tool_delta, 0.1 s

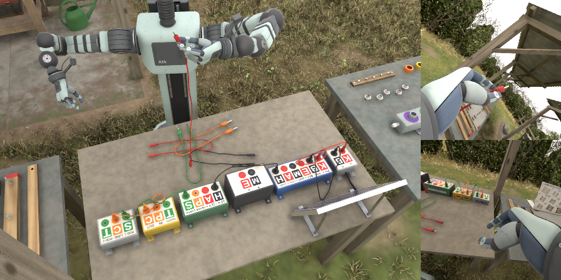R -532 983 887, 53 85 -2, -5 0 -100, 14, tips 12 21 104, 13 58 105, 6 36 62, -8 34 55. L -81 572 748, -93 -30 19, 20 0 98, 0, tips 14 -32 104, 13 -52 105, 6 -38 52, -9 -37 47. Base. Camera 1238, 0 81 58, 100 0 0

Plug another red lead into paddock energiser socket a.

R500500500500500500501t500500500i500500500m500500500r500500500 L500500500500500500499t501489496i502512496m500500500r500500500 B500500500
